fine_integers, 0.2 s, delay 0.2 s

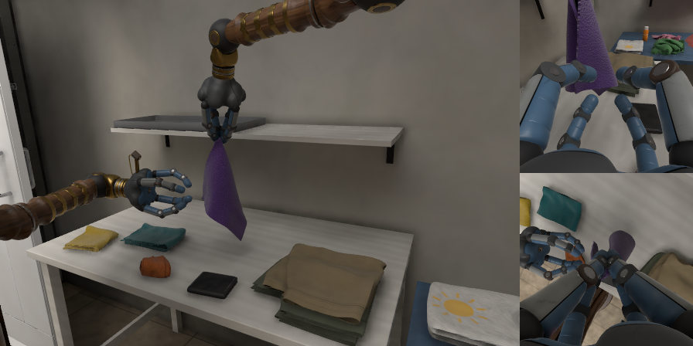R 637 -47 398, 24 28 -93, -26 -90 -34, 1, tips 0 -7 182, 9 2 183, 2 14 183, -12 -1 181. L 552 41 229, 27 -96 -7, -70 -25 67, 44, tips 0 32 179, 32 0 179, 0 -32 179, -32 0 179. Base. Camera -216 -629 545, 85 45 -25, 46 -89 -3
63687,-4686,39831,-27694,4252,-2861,125,0,-729,18243,884,194,18302,164,1356,18270,-1204,-86,18110,55194,4132,22922,16452,-4740,8398,4383,0,3180,17873,3173,-5,17896,-5,-3163,17914,-3169,16,17902,0,0,0

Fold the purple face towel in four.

63728,-4550,39748,-27695,4252,-2860,0,0,1633,16989,-2277,41,16416,-23,-1785,16235,1641,9,16274,55207,4161,22916,16451,-4739,8399,4435,0,3127,17848,3208,-5,17910,-5,-3200,17929,-3204,16,17916,6,-15,-2
